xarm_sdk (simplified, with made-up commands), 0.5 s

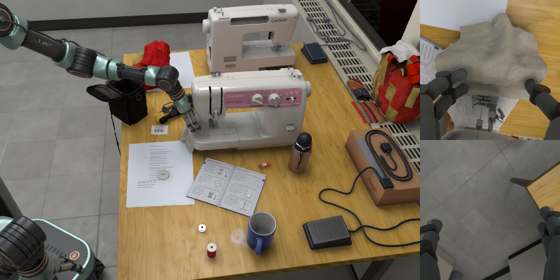R 655 -236 1124, 0 0 -100, 0 100 0, 126, tips 0 -75 146, 12 74 147, -12 74 147. L 564 579 941, 35 19 -92, -61 79 -6, 76, tips 0 56 145, 12 -38 145, -12 -37 147. Camera 1111 -396 1984, -31 63 -72, 89 46 2
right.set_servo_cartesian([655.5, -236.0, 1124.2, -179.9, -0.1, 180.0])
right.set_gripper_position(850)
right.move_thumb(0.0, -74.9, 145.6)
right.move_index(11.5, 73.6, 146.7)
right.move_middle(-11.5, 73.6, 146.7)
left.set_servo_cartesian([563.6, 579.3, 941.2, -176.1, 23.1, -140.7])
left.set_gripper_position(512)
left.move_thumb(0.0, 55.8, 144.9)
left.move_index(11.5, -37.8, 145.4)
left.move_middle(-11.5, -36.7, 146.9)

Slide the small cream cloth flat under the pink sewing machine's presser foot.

right.set_servo_cartesian([656.2, -237.1, 1123.4, -179.9, -0.1, 179.9])
left.set_servo_cartesian([566.0, 575.6, 939.7, -175.7, 23.1, -140.5])
left.set_gripper_position(409)
left.move_thumb(0.0, 44.5, 148.2)
left.move_index(11.5, -35.2, 147.6)
left.move_middle(-11.5, -37.0, 146.9)
